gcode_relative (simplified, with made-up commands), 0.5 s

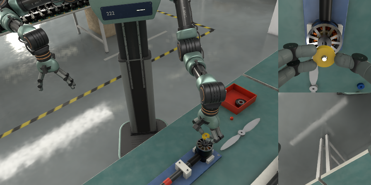R 322 -352 294, 0 0 -100, 0 100 0, 126, tips 0 -75 146, 12 74 147, -12 74 147. L 561 271 138, 0 0 -100, -83 -56 0, 22, tips 0 21 129, 12 -18 130, -12 -18 130. Base. Camera 1121 46 868, -77 -3 -64, 4 99 -10

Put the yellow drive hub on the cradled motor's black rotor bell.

T2 G91 G1 X0.1 Y0.1 Z-11.8 A0.0 B0.0 C0.0 S7.3
